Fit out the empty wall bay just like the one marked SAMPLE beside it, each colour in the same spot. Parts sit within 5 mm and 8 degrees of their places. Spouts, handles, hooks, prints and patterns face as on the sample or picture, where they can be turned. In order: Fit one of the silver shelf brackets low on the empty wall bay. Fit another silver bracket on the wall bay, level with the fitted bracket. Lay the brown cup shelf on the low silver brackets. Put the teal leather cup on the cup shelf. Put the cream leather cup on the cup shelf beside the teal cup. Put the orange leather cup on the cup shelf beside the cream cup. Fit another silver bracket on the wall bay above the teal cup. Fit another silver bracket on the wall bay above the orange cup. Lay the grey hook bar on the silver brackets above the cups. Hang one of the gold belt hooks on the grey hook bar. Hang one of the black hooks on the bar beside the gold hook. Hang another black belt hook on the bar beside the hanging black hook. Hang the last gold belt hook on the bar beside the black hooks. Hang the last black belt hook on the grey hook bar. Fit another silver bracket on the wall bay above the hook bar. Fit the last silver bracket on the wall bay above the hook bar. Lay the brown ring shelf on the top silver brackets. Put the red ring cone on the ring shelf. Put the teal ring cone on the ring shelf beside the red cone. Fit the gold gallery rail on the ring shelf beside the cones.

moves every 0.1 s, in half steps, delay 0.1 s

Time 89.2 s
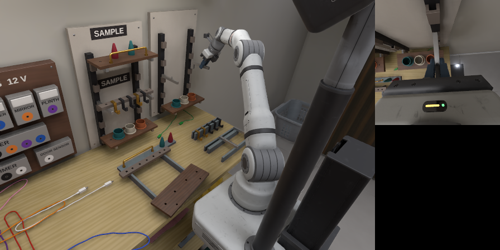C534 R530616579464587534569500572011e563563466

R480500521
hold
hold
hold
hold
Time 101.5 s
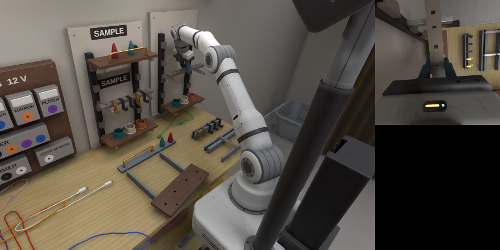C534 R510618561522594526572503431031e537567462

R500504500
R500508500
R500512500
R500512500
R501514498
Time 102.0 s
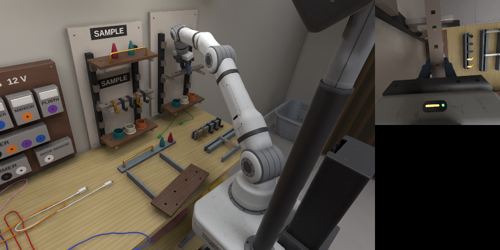C534 R510620562522594526572503431031e537567462

R501514498
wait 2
R500498500
hold
R500500500500500500510
R500500500500500500507
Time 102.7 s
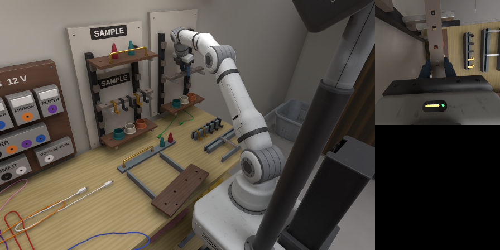C534 R510622562522594526572503431031e537567462

hold
hold
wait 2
R497482494
R495464488
R500458475500492500500
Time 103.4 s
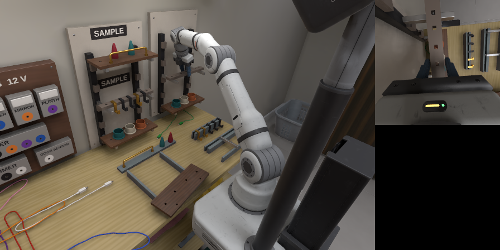C534 R510620561522594526572503431038e537566461

R510470465496484500484
R524490451493474501500
R531510446491468500500
R535524444491464500500
R532532445489462499500
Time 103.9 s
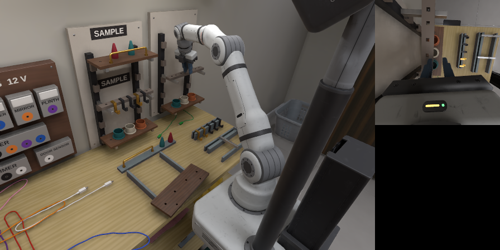C534 R514617550517595526584499446022e544552450

R530538448489462499500
R527542451489462499500
R523546453491462500500
R520550454491462500500
R519556456489462499500
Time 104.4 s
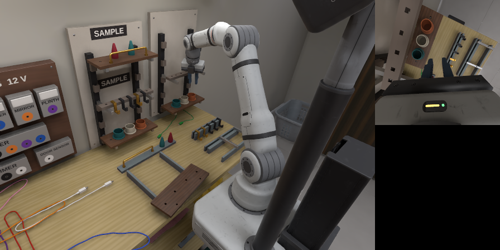C534 R521628538510597522597496478022e550544442

R518558458489462499500
R517560459489462499500
R517560459491462500500
R517562459491462500500
R517564459489462499500
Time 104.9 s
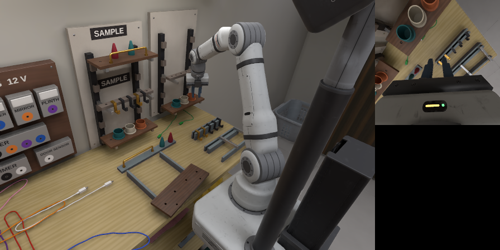C534 R525643527504599516599494512022e553542441

R516564461490462497500
R516566461490462497500
R515564463491462500500
R515564463491462500500
R516566466491462500500
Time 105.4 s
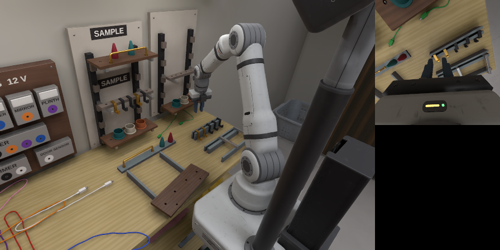C534 R529660517500600509589496545022e553544444

R516568466489464499500
R516564470491466500500
R514560474492470498500
R510552481494478499500
R506544489497488501500
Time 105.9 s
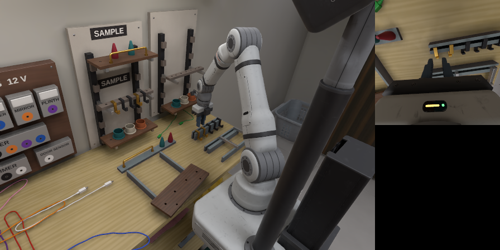C534 R533676510500600501572499569022e552549450

R502526496500494500500
R501510498500498500500
hold
hold
hold
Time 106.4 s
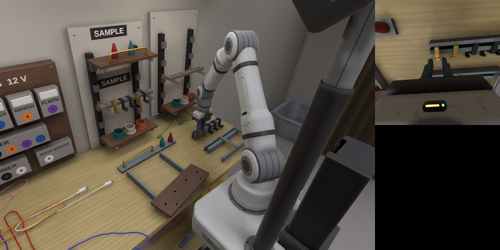C534 R534681509500600500569500572022e552551452

R500512500
R500526500
R500536500
R500536500
R501532498
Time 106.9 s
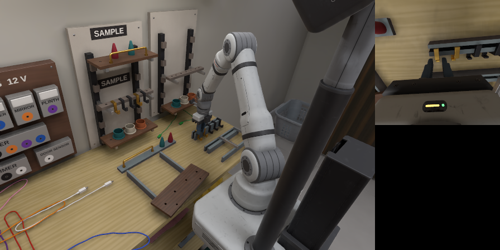C534 R534686509500600500569500572022e551554456

R501530498
R500518500
hold
hold
R501500498500500500478
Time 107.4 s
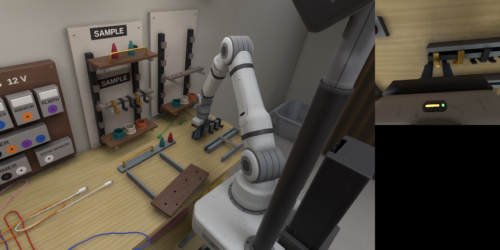C534 R534691509500600500569500572022e550557458

hold
hold
hold
hold
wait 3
R500480500
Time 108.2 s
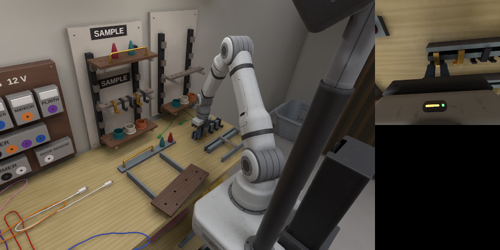C534 R534691509500600500569500572011e550557458

R500460500
R500444500
R501440498
R504428497
R505414496
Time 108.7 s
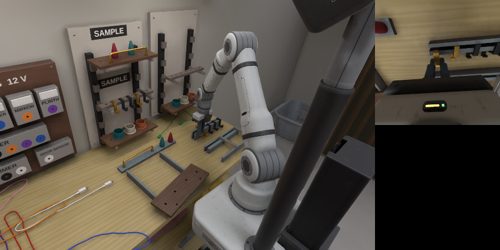C534 R534680509500600500569500572011e553549450

R506400494
R507394495
R507390495498500499500
R507388495
R507388495
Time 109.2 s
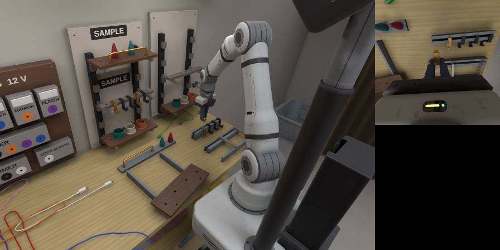C534 R535654507500600500569500572011e558538435

R507390495
R505390496
R499392502
R484398517
R468408535498500499500
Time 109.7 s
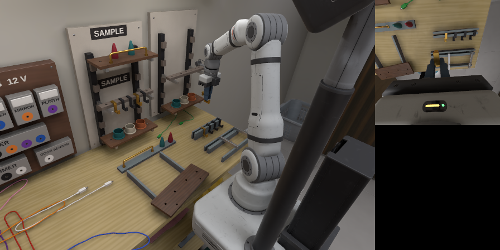C534 R536626507500600500569500572011e561533424

R446434555
R431464570
R422490578
R421504580500500500500
R421512576
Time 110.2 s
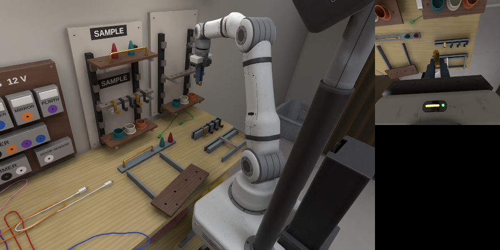C534 R521613522501600499569500572011e552542439

R424514573
R436514563
R450512550
R462514536
R472514526
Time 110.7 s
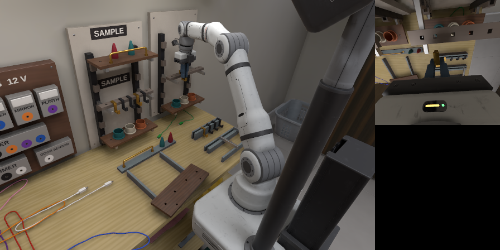C534 R505617538501600499569500572011e542557455

R484512517
R494504506
hold
hold
R500500500
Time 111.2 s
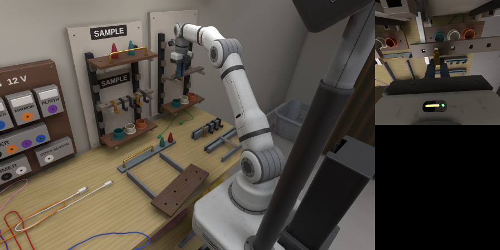C534 R502619541501600499570500572011e541560457

hold
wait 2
R499504502
R497510501
R497516501
R500516500
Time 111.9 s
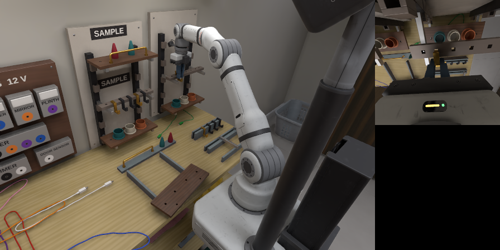C534 R501620541501600499570500572011e540560458

R500518500
R500520500
R500514500
hold
hold
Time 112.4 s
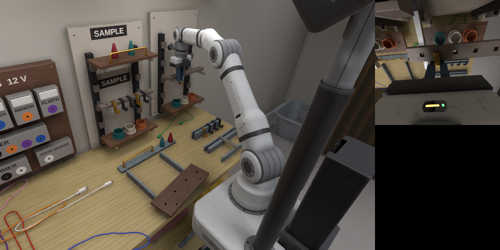C534 R501624541501600499570500572011e540560458

R500502500500500500510
R500502500500500500508
hold
hold
hold
hold
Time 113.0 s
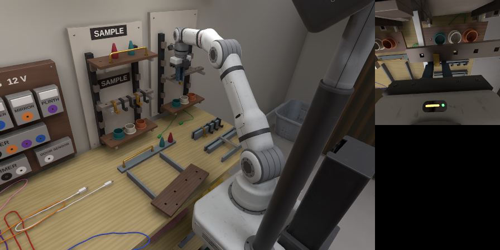C534 R501624541501600499570500572019e540560458

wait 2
R503478499
R504460497
R512454495
R521470491500500500503
R542508486
